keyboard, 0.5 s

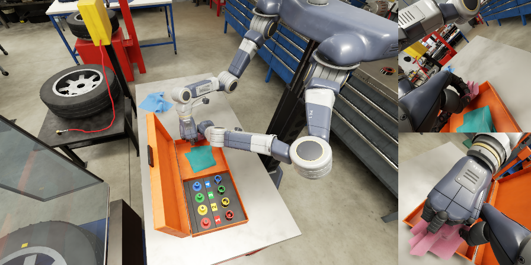R -39 711 546, -1 98 22, 25 22 -94, 1, tips 16 41 123, 24 56 124, 6 57 124, -11 43 56, -22 42 51. L 34 710 565, -10 98 19, 25 21 -94, 2, tips 17 -41 123, 23 -59 125, 6 -57 124, -10 -43 56, -22 -41 51. Base. Camera 817, -1 77 63, 100 1 0

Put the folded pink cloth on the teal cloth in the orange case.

R> d6 f6 s24 i2 j1 x1 L> d7 f5 s24 i3 j1 x2 index 0 1 0
